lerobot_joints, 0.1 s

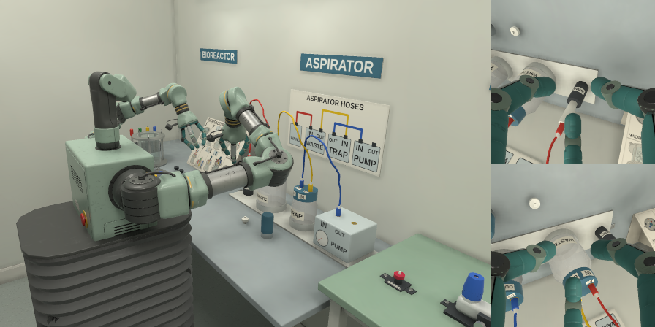R joints 93 12 -57 102 -140 126 169, 477 55 288, 26 36 -90, 52 73 44, 40, tips 0 -27 147, 25 14 147, -24 14 147. L joints 116 70 -95 99 -98 102 122, 478 353 254, 23 -37 -90, -47 77 -43, 40, tips 0 28 147, 24 -14 147, -24 -14 147. Torso joints 257. Base. Camera -219 -1017 679, 54 78 -31, 82 -57 2
{"right_j1.pos": 93.2, "right_j2.pos": 11.6, "right_j3.pos": -57.2, "right_j4.pos": 102.0, "right_j5.pos": -139.9, "right_j6.pos": 125.7, "right_j7.pos": 169.2, "right_grip.pos": 28, "right_thumb_x.pos": 0.0, "right_thumb_y.pos": -27.5, "right_thumb_z.pos": 147.0, "right_index_x.pos": 24.6, "right_index_y.pos": 13.8, "right_index_z.pos": 146.8, "right_middle_x.pos": -24.5, "right_middle_y.pos": 14.3, "right_middle_z.pos": 146.5, "left_j1.pos": 115.7, "left_j2.pos": 69.7, "left_j3.pos": -94.5, "left_j4.pos": 99.4, "left_j5.pos": -98.3, "left_j6.pos": 102.1, "left_j7.pos": 121.9, "left_grip.pos": 28, "left_thumb_x.pos": 0.0, "left_thumb_y.pos": 28.1, "left_thumb_z.pos": 146.7, "left_index_x.pos": 24.4, "left_index_y.pos": -14.0, "left_index_z.pos": 146.5, "left_middle_x.pos": -24.1, "left_middle_y.pos": -14.1, "left_middle_z.pos": 146.6, "t1.pos": 257.0, "forward.pos": 0.0, "left.pos": 0.0, "turn_left.pos": 0.0}

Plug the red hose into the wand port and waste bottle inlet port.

{"right_j1.pos": 93.6, "right_j2.pos": 11.6, "right_j3.pos": -57.4, "right_j4.pos": 101.9, "right_j5.pos": -139.2, "right_j6.pos": 126.6, "right_j7.pos": 168.9, "right_grip.pos": 28, "right_thumb_x.pos": 0.0, "right_thumb_y.pos": -27.5, "right_thumb_z.pos": 147.0, "right_index_x.pos": 24.5, "right_index_y.pos": 13.6, "right_index_z.pos": 146.8, "right_middle_x.pos": -24.2, "right_middle_y.pos": 14.0, "right_middle_z.pos": 146.8, "left_j1.pos": 116.0, "left_j2.pos": 69.8, "left_j3.pos": -94.7, "left_j4.pos": 99.7, "left_j5.pos": -98.5, "left_j6.pos": 103.2, "left_j7.pos": 121.2, "left_grip.pos": 28, "left_thumb_x.pos": 0.0, "left_thumb_y.pos": 27.9, "left_thumb_z.pos": 146.6, "left_index_x.pos": 24.3, "left_index_y.pos": -13.9, "left_index_z.pos": 146.5, "left_middle_x.pos": -24.9, "left_middle_y.pos": -14.6, "left_middle_z.pos": 146.8, "t1.pos": 257.0, "forward.pos": 0.0, "left.pos": 0.0, "turn_left.pos": 0.0}
